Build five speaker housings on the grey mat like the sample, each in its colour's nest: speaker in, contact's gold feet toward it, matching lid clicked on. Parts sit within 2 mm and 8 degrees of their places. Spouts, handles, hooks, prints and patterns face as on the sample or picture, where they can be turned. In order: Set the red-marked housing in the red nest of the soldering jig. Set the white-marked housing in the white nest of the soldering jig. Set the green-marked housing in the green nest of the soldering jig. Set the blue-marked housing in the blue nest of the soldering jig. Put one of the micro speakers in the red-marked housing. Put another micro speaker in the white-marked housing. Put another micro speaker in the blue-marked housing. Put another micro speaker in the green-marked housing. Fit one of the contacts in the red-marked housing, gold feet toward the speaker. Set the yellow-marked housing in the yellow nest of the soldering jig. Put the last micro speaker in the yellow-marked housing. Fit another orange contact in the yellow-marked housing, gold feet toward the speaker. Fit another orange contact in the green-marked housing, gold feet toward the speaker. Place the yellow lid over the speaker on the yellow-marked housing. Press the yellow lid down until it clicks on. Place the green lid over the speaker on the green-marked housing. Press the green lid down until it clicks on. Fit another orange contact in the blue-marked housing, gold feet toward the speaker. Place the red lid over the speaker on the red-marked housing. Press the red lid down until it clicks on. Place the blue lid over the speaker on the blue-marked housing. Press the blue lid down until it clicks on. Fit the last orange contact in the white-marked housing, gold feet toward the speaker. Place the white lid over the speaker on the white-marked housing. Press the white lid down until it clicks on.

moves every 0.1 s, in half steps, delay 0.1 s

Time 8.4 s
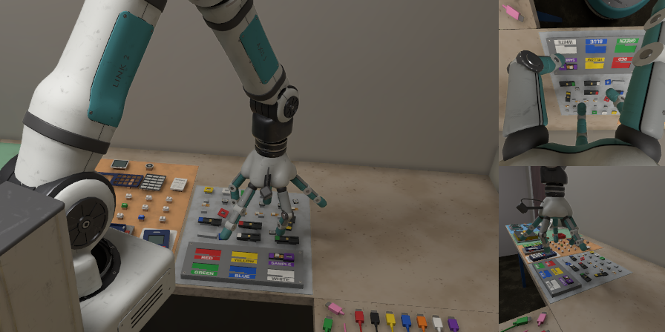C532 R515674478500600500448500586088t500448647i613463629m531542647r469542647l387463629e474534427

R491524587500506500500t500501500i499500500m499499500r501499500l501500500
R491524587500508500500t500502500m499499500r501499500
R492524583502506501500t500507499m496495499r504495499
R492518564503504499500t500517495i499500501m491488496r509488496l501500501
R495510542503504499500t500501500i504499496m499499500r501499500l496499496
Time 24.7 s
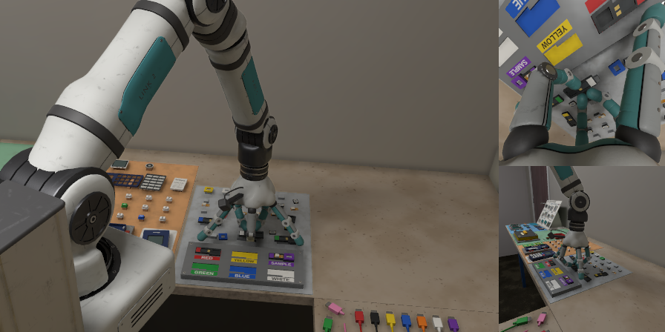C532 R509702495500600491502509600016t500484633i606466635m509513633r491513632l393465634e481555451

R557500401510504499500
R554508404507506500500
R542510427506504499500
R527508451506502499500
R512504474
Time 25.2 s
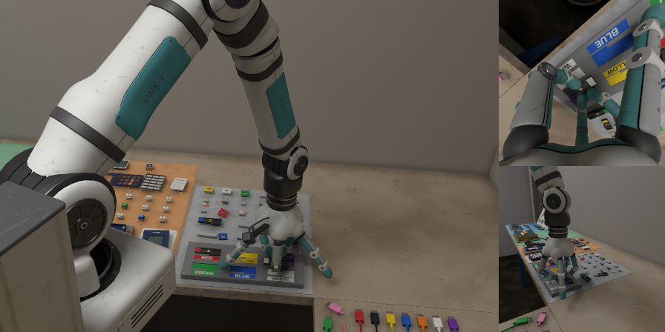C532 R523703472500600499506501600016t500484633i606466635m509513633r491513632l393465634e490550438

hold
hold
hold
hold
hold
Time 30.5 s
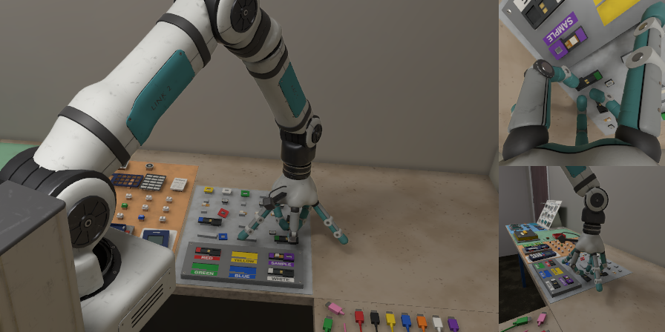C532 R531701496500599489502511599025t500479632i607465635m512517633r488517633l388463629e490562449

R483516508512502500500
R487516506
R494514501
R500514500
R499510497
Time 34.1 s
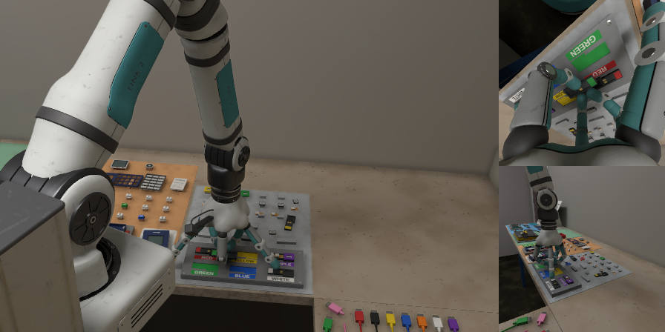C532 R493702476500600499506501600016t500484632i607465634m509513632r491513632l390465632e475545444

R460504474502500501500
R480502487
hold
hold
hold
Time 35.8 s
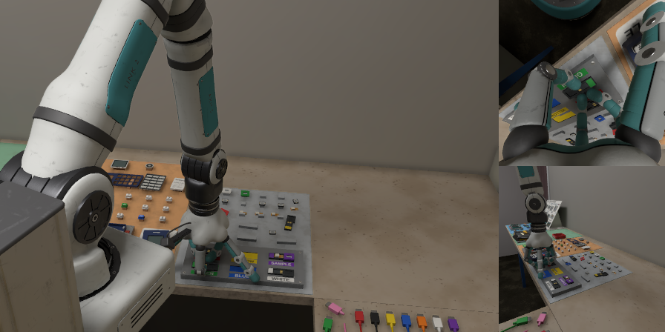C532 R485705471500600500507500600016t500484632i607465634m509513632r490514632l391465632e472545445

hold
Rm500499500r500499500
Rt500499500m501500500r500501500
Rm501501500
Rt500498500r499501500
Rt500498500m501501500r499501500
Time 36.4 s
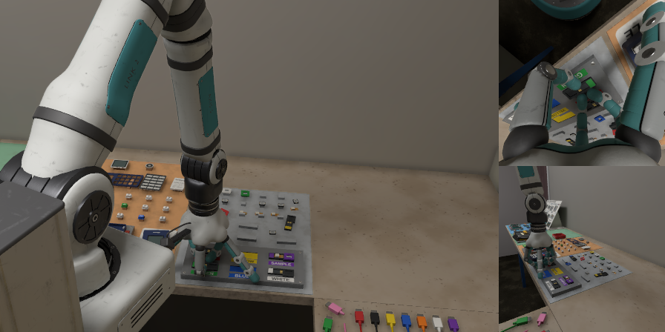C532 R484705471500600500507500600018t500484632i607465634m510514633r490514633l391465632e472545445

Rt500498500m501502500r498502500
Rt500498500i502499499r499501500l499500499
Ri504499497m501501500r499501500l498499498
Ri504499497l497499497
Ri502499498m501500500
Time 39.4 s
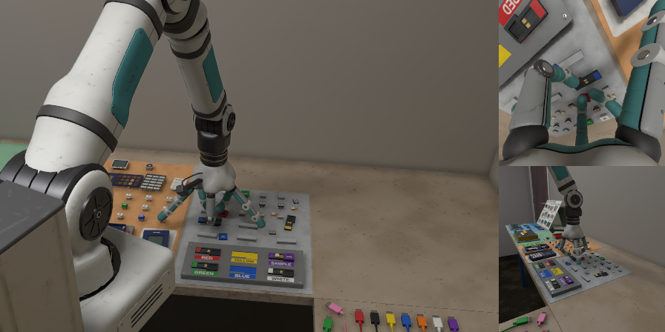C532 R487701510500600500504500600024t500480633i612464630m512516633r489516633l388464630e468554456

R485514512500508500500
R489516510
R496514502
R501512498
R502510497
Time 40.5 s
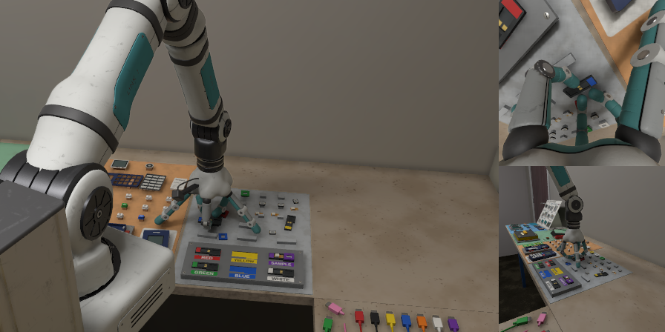C532 R485706512500600499508501600021t500481633i612464630m511515633r489515633l388464630e468558459

Rt500505500m497496500r503496500
Rt500500499m500499499r500499499
Rt500501498i501499499m499499498l502500502
Rt500501498i499500500l503501503
Rm500499499l504501503
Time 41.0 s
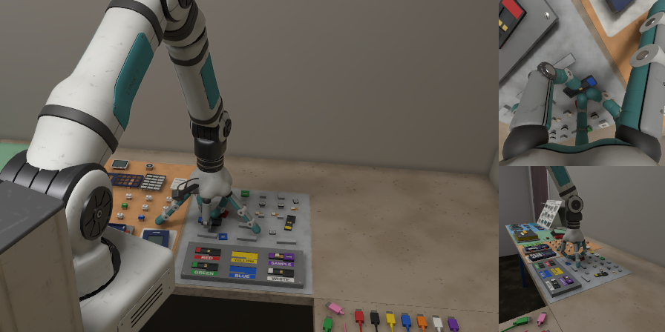C532 R485706512500600499508501600016t500484632i611464631m509513633r491513633l388464630e467558459

Ri499500501l502501501
Ri498501502l501500501
Ri497501503l501500501
R501494498
R501486498
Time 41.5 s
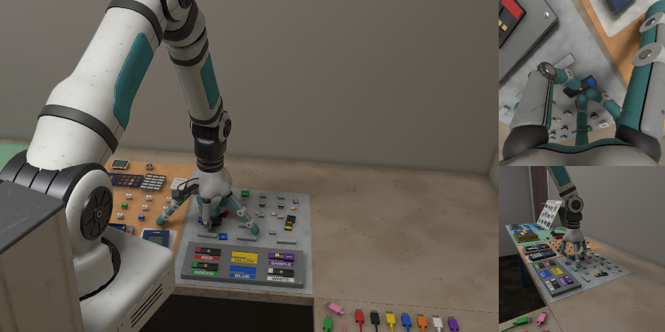C532 R485706512500600499508501600016t500484632i608465634m509513632r491513632l391465633e467558459

R505476489
R513470473
R525476447
R539488421
R547498404500498500500
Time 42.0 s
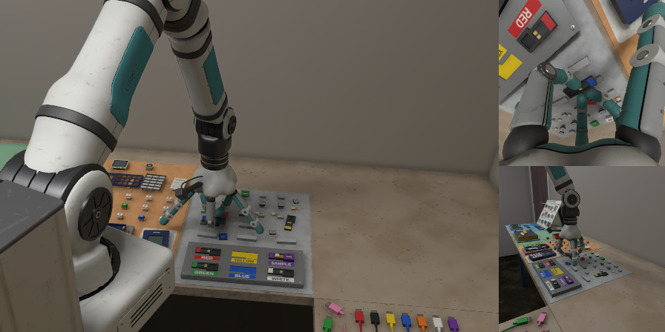C532 R489701504500600500508500600016t500484632i607465634m509513633r491513632l392465634e469552454

R549502398
R549504398
R551506399500498500500
R542508413
R529508436
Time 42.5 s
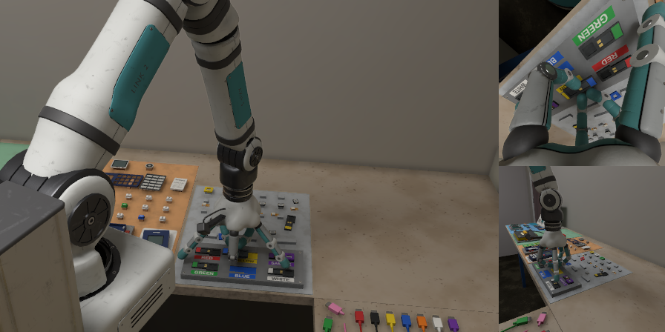C532 R502702477499600500506500600016t500484632i607465634m509513632r491513632l392465634e478546443

R518506461
hold
hold
hold
hold
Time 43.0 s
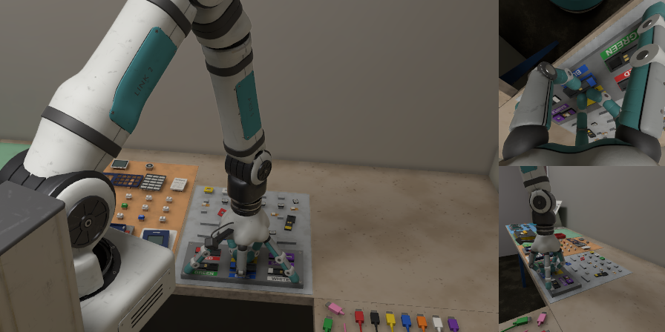C532 R505703470500600500506500600016t500484632i607465634m509513632r491513632l392465634e482546440

hold
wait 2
R501502498
R504506498
R502508497
R499506497
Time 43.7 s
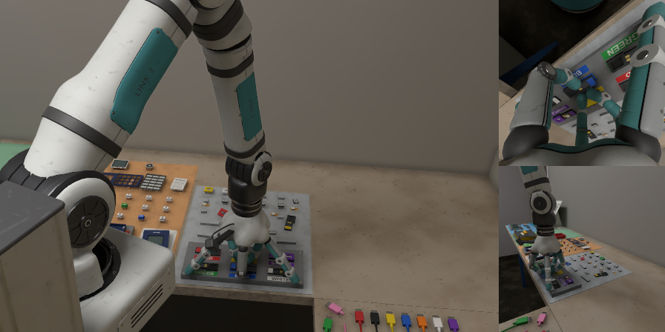C532 R505704470500600500506500600016t500484632i607465634m509513632r491513632l392465634e483547440

R495502497
R493500496
hold
hold
hold
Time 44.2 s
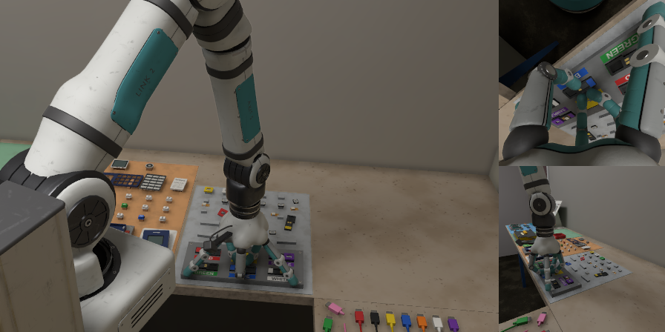C532 R504705470500600500506500600016t500484632i607465634m509513633r491513633l392465634e483547441

Rr500499500
Rt500499500m500499500r500499500
Rm500501500r500501500
Rm501501500r499501500
Rt500498500m501501500r499501500
R499498497t500498500m502501500r499501500
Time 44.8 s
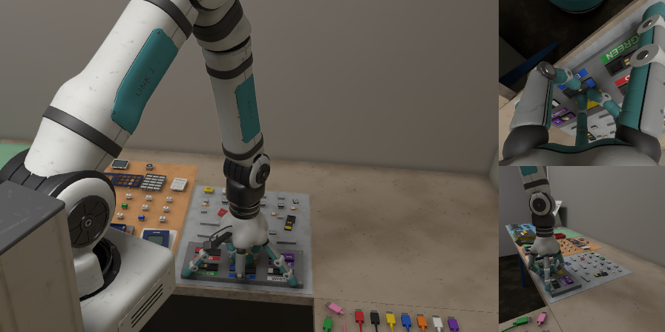C532 R504705470500600500506500600018t500483632i607465634m509514633r490514633l392465634e483547441

Rt500498500m502502500r499502500
hold
Rt500499500i501500499l499500499
Ri503499497r499500500l497499497
Ri505498496l496499496
Rm501500500l496499497
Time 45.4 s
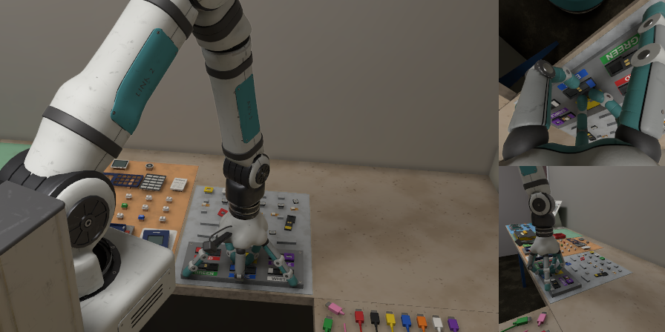C532 R504705470500600500506500600023t500481632i608465634m511516633r489516633l392465633e483547441

Ri503499497l497499498
R501494498t500503501m499497500r502498500
R501486498t500501500i499500500m499499499r501499499l501500501
R500480507i501500499m499499500r501499500l500500499
R505480522t500501499m499499499r501499499l499500499
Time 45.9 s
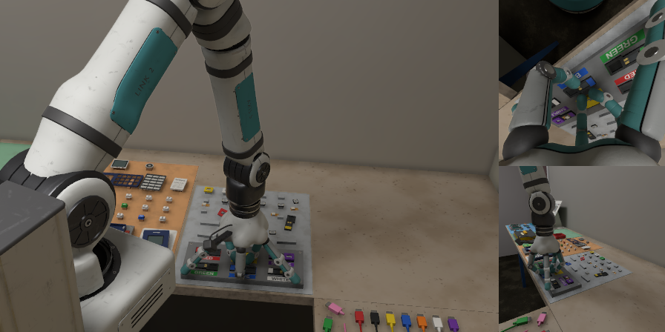C532 R504704470500600500506500600020t500482633i611464630m511515633r489515633l388464630e482546440

R511486545i499500501l501500500
R517494570500498500500t500500501i501500500l498499498
R520498587t500501500i498501502l499500499
R521498592i497501503
R521498592t500501500i501500499m500499501r500499501l496499497
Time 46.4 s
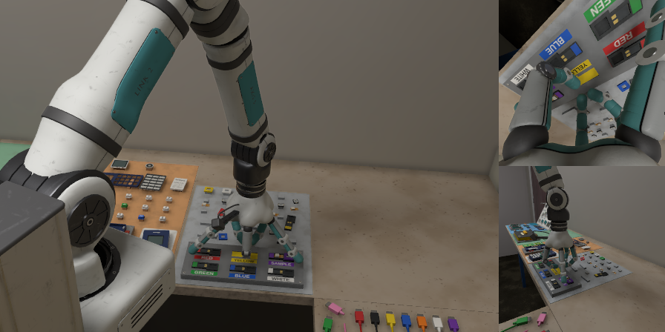C532 R508701485500600499505501600018t500483633i612464630m510514632r490514632l391464632e481549444

R521498592t500501500i501500500m500499500r500499500l497499497
R523498591i499500501l498499498
R521498590503498499500i501499499l498499498
R521498590t500499500
R523498591i503499497
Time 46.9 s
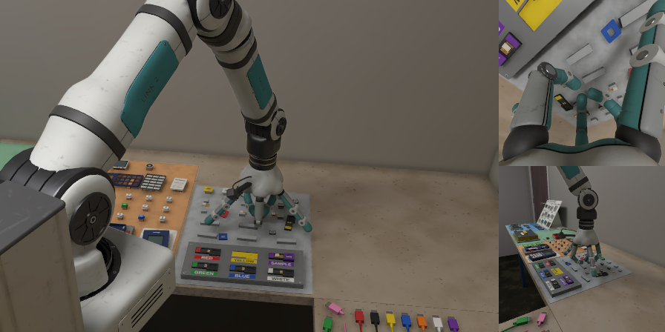C532 R514701510500600500505500600017t500484632i610464632m510513632r490513632l388464630e481560454

R518498578
R514498556i501500499
R509498530
R503498509
R500498500
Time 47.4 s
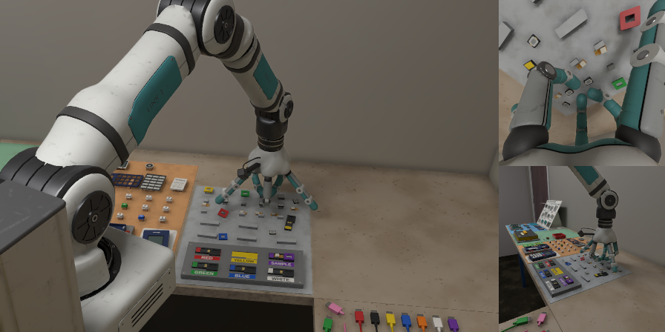C532 R518701529500600500504500600017t500483632i611464631m510513632r490513632l387463629e482571461

hold
hold
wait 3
R492508505
R485516512
R489520510
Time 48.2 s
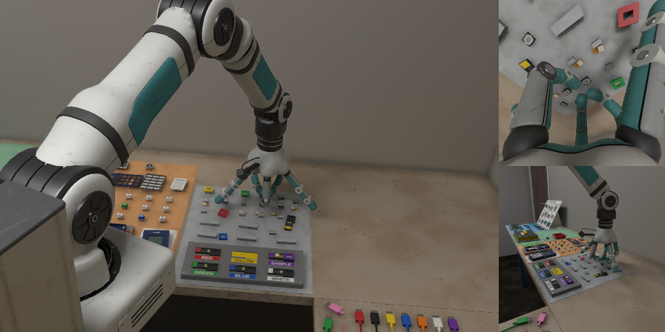C532 R517703530500600500504500600017t500483632i611464631m510513632r490513632l387463629e482572461

R496516502
R500512496
R502508497
R501504498
hold
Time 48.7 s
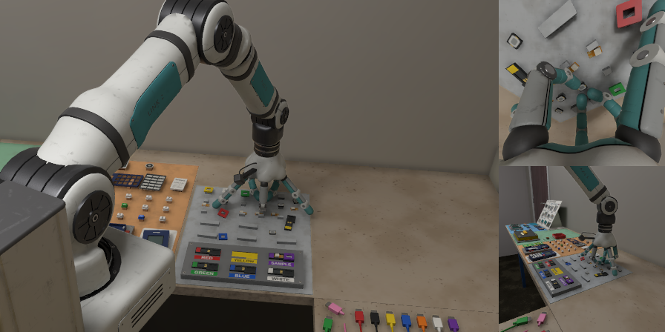C532 R516706531500600500504500600017t500483632i611464631m510513632r490513632l387463629e482575463

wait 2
Rt500503500m498498500r502498500
Rt500505500m497497500r503497500
Rm497497500r503497500
Rt500505500m497496500r503496500
Rt500505500m497496500r503496500
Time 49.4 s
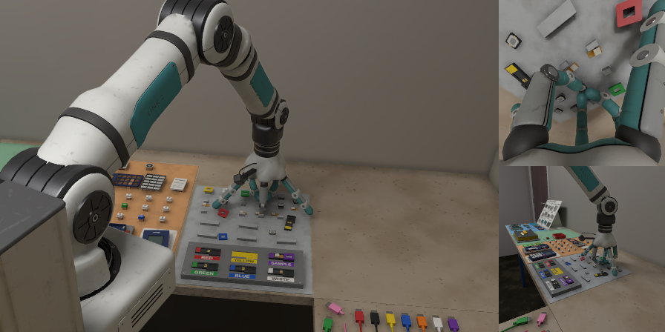C532 R516707531500600500504500600010t500487633i611464631m508511632r492511632l387463629e482575463

Rt500501499i501500499m499499499r500499499l501500501
Ri499500500r501499498l502501502
Ri499500501
Rl502501502
hold
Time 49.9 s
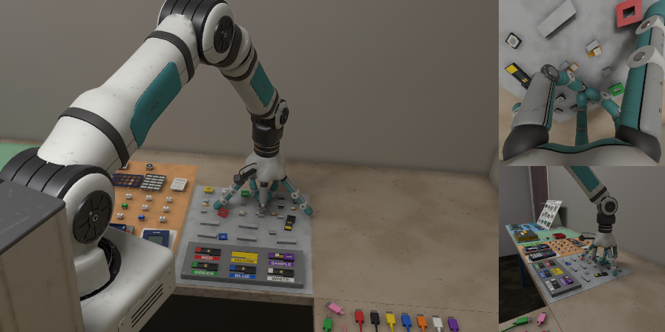C532 R516707531500600500504500600010t500487633i608465633m508511633r492511633l389464631e482575463

hold
R499490497
R499480494
R493470481i499500501l501500501
R483468463500502500500
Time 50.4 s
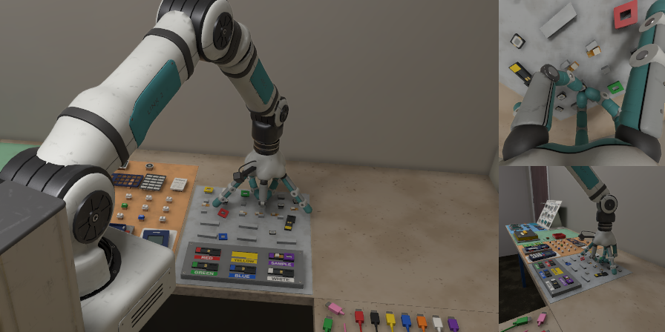C532 R516704530500600500504500600010t500487633i610464632m508511633r492511633l390464632e481574462

R469478437
R457492415
R451498406
R452500405
R452502405499502502500
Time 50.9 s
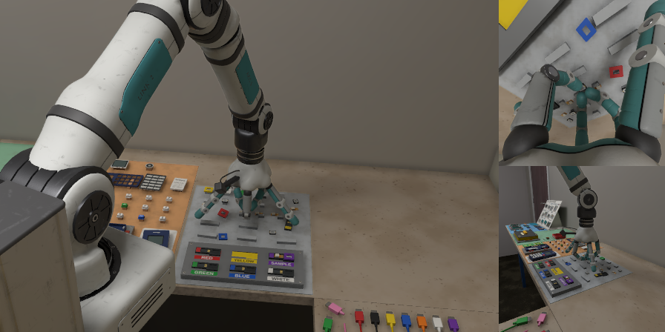C532 R505701511500600501505499600010t500487633i609464633m508511633r492511633l391464633e478559455

R454504406
R454504406
R454506409
R463504428
R476504452500502500500
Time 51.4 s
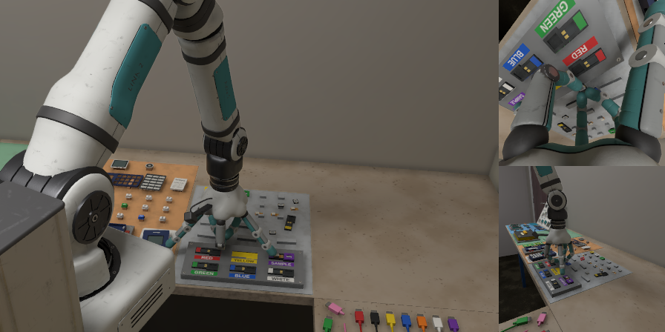C532 R492702486500600500506500600010t500487633i609464633m508511633r492511633l391464633e474548448

R489502476
hold
hold
hold
hold
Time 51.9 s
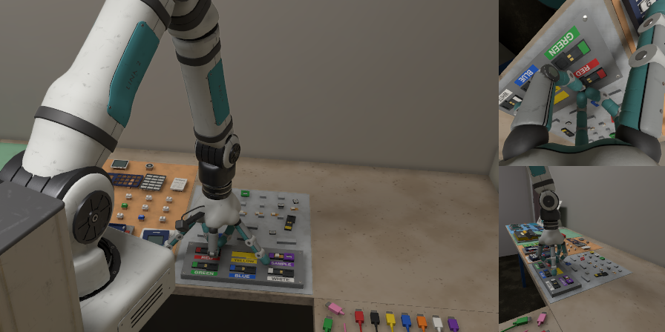C532 R490703482500600500507500600010t500487633i609464633m508511633r492511633l391464633e473546446

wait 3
R499502497
R497506498
R498506499
R501504498
R503502495
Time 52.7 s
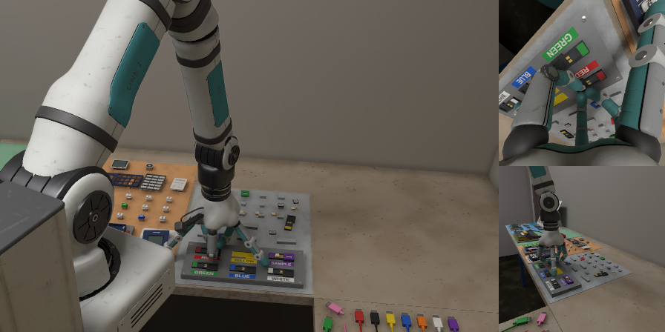C532 R490704482500600500507500600010t500487633i609464633m508511633r492511633l391464633e473547447

R504500493
hold
hold
Rr501499498
hold
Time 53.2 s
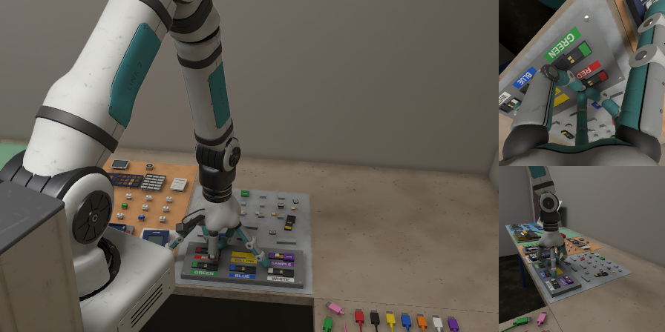C532 R490704482500600500507500600010t500487633i609464633m508511633r492511633l391464633e473547447

Rr501499499
Rt500501500m500500499
Rt500499500m500501500r500500501
Rr499501500
Rt500498500m501501500r499501500
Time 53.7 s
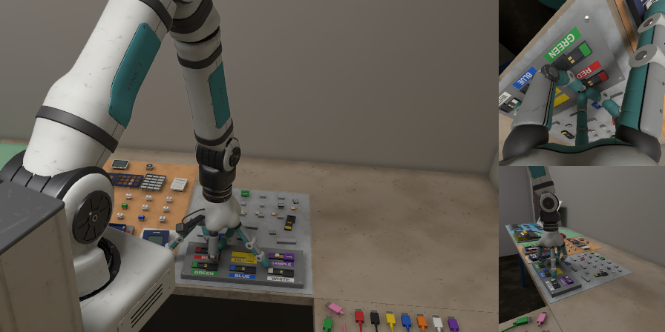C532 R490704482500600500507500600011t500487633i609464633m508511633r492511633l391464633e473547447

Rt500498500m501501500r499501500
Rt500497500i501500499m502502500r498503500l499500499
Rt500497500i502500498r498502500l498499498
Ri503499497l497499497
hold
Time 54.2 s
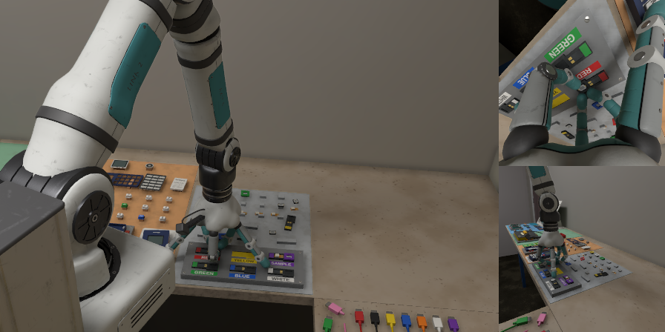C532 R490704482500600500507500600017t500483633i608465633m510514633r490514633l391464633e473547447

hold
Ri504499496
Rl496499497
hold
Ri503499498
Rt500501500
R501490498i504499496
R503482499i502499498
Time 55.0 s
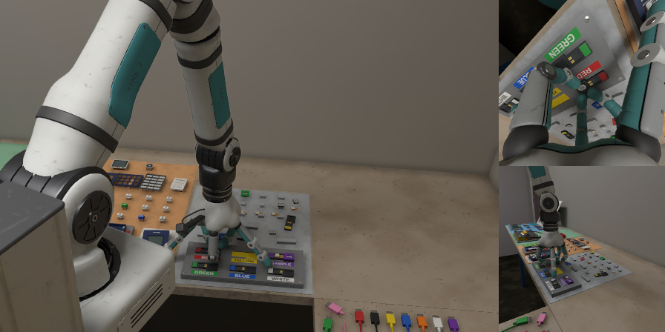C532 R490704482500600500507500600018t500483633i610464631m510514633r490514633l387463629e473547447

R512482510
R524486525
R539492547498498499500
R554498563
R562500571500498500500
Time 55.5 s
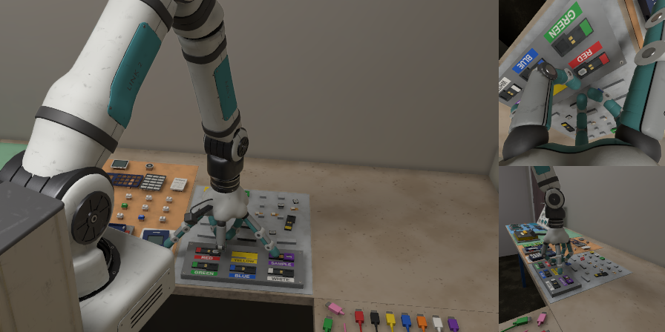C532 R495701488500600500506500600017t500484633i613463629m510514633r490514633l387463629e474547447

R563498572
R562496571502498501500
R561498572
R561498572501498498500
R562498571501498498500
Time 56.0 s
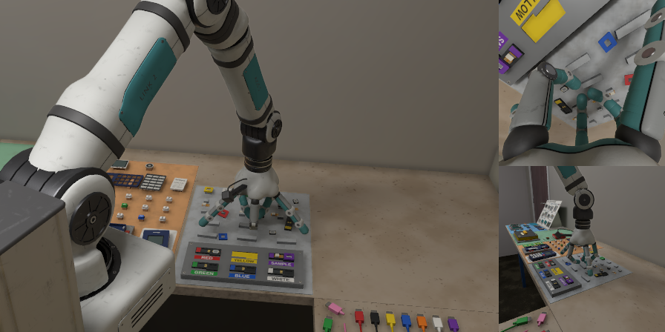C532 R512701508499600500505500600017t500484633i612463629m510514633r490514633l387463629e481558453

R562498571
R558498568500498500500
R545498553
R531498534
R514498516
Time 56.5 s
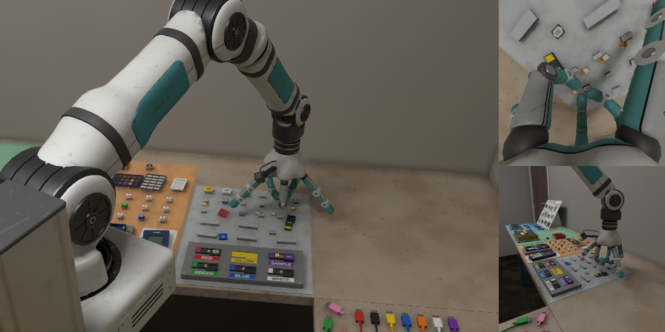C532 R528701526499600499503501600017t500484633i612463629m510514633r490514633l387463629e487573459

hold
hold
R501498498
hold
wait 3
R491508506
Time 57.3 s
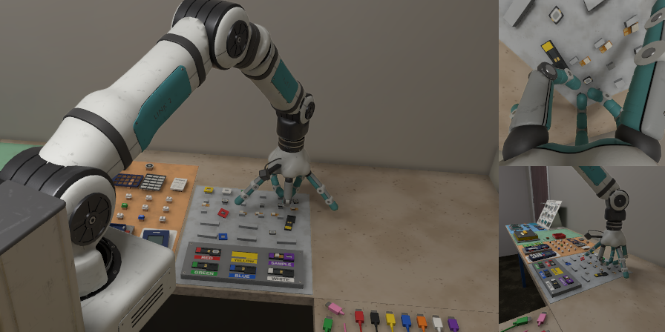C532 R530701528500600499503501600017t500484633i612463629m510514633r490514633l387463629e488576460

R485516512
R489518510
R496514502
R499514497
R500510496
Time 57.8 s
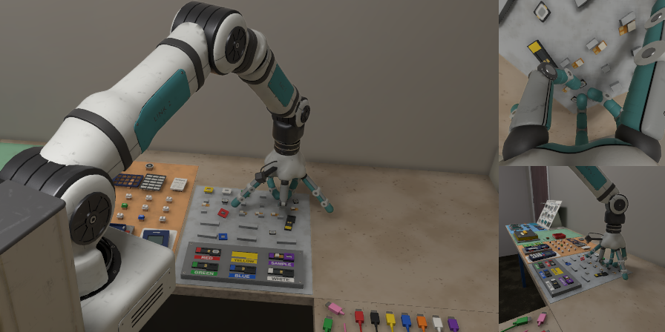C532 R528705530500600499503501600017t500484633i612463629m510514633r490514633l387463629e487579462

R501504498
hold
hold
hold
Rt500503500m498497500r502497500
Rt500505500m497496500r503496500
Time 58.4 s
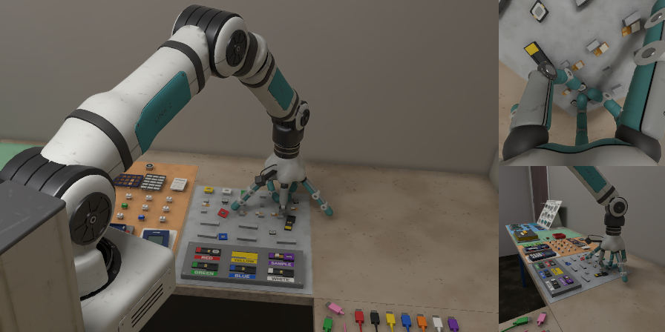C532 R528707530500600499503501600017t500484633i612463629m510514633r490514633l387463629e487580462

Rt500505500m497496500r503496500
Rt500505500m497496500r503496500
Rt500501499m499499499r501499499
Ri498501502m499498498l502501502
Rt500501498i497501503l504501504
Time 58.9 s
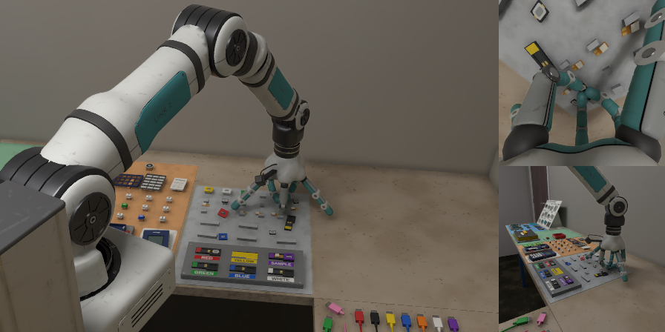C532 R528706530500600500503500600010t500488633i612463629m508511634r492511634l387463629e487580462

Rl505502504
Ri498501502l504501504
hold
hold
R499490497
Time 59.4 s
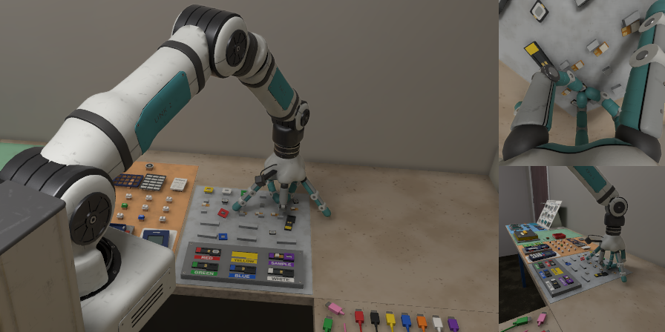C532 R528707530500600500503500600010t500488633i609464632m508511634r492511633l392465633e487580462

R500480496l499500499
R500470481503502499500
R502468461
R503478433l501500501
R502492411
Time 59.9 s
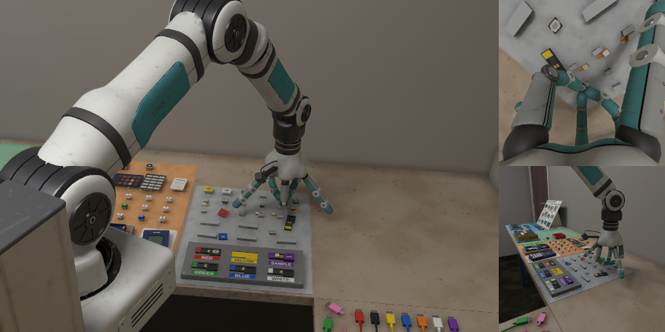C532 R528701525500600501504499600010t500488633i609464633m508511634r492511633l391465633e487573459

R504498401497502501500
R503498400l499500499
R502500401
R502502401500502500500
R503502400
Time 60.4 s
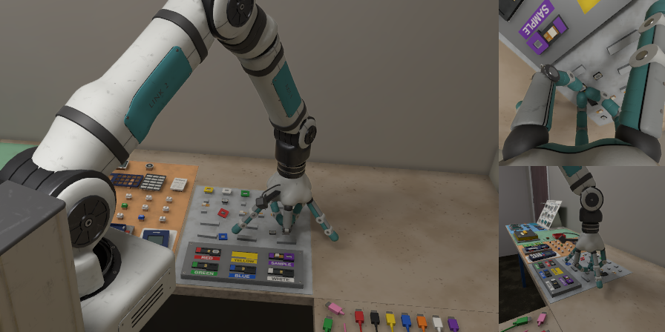C532 R528701498500600500505500600010t500488633i609464633m508511634r492511633l393465635e489560449

R503504400
R502504401
R501506406500502500500
R503504426
R502504449
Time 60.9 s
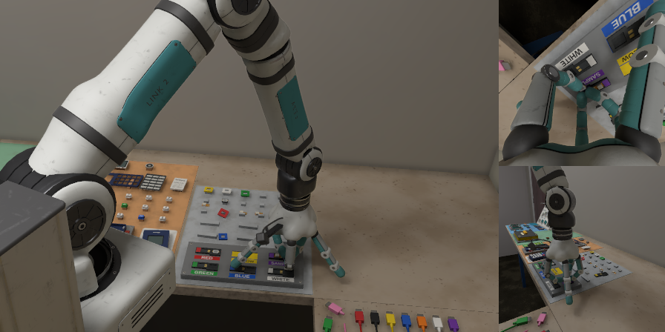C532 R529702472500600501506499600010t500488633i609464633m508511633r492511633l393466635e493551438

R501500477
R500500493
hold
R498498499
hold
hold
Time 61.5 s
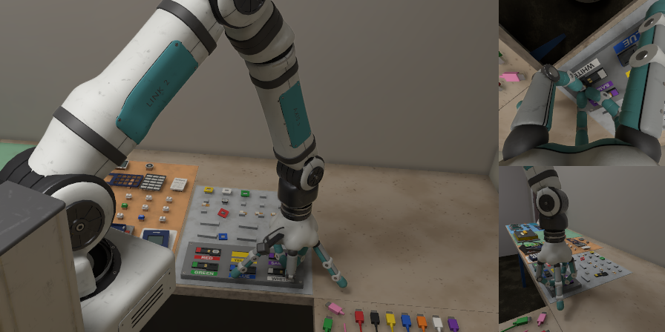C532 R529703468500600500506500600010t500488633i609464633m508511634r492511633l393466635e494550435

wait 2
R498502499
R497506498500502500500
R498506499
R499504497
R502502497
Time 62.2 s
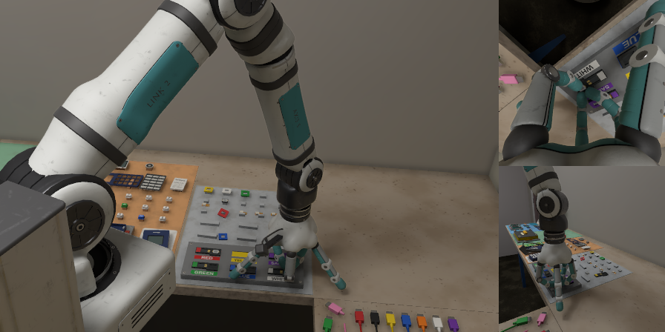C532 R529704468500600500507500600010t500488633i609464633m508511634r492511633l393466635e494551436

R503500495
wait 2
Rr500499499l498499498
Rt500501500m500499500r500499500l499500499
Rt500499500m500501500r500501500l499500500
Rm501501500r500501500
Rt500498500r499501500
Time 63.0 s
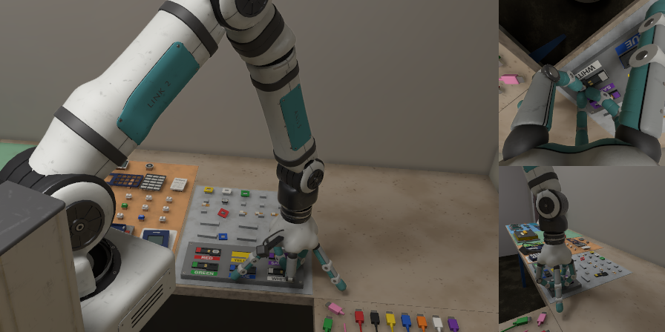C532 R529704468500600500507500600010t500488633i609464633m508511634r492511633l395466636e494551435

Rt500498500m501501500r499502500l499500500
Rt500496500m502503500r498503500l502500502
Rt500497500m503504500l501500501
Rm502502500l501500500
R501498498i501500499l497499497
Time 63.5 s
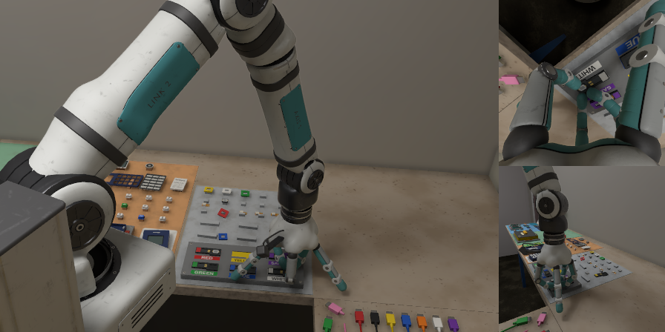C532 R529704468500600500507500600017t500484633i609464633m510514633r491514633l394466636e495551435

Ri502499498l496499496
Rm499499500l493498494
Ri503499498
Rl493498494
Rl494498494
